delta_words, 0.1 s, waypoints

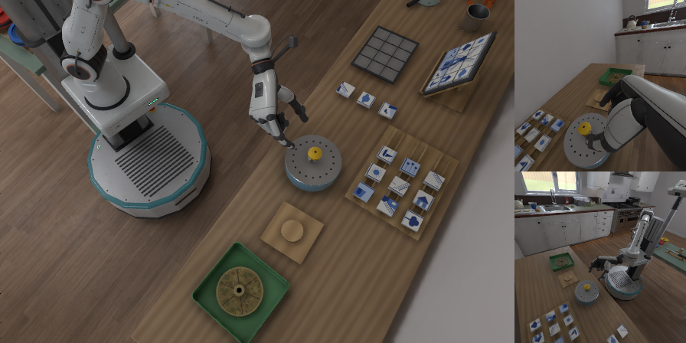R 89 890 527, 62 72 -30, -43 -1 -90, 52, tips 21 15 177, 21 117 178, 9 62 106, -14 57 94, -31 56 84. Camera 1092, -3 91 41, 100 3 0

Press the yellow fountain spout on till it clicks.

R left 7 up 5 away 3 tipaway 0 close 1t500500500i500500500m500500500r500500500l500499501
